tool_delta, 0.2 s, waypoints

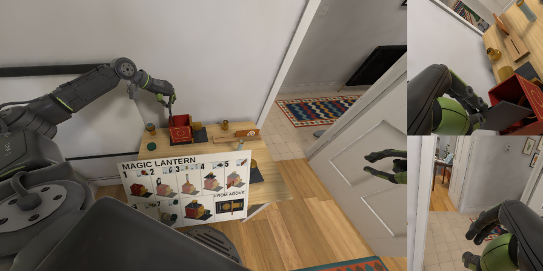R 483 346 191, -21 79 57, 47 -43 77, 16, tips 15 31 124, 23 62 125, 7 63 126, -10 40 66, -22 39 60. L -158 384 516, 0 97 23, -96 6 -26, 0, tips 15 -37 124, 24 -49 125, 5 -50 125, -10 -43 56, -22 -42 51. Base. Head 22 49. Camera 1410, 0 76 65, 100 0 0

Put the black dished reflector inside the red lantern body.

R500500500500500500501t500500500i500500500m500500500r500500499l500500500 L501501501502501509501t503479492i497510496m501509495r500500500l501500501 B500500500
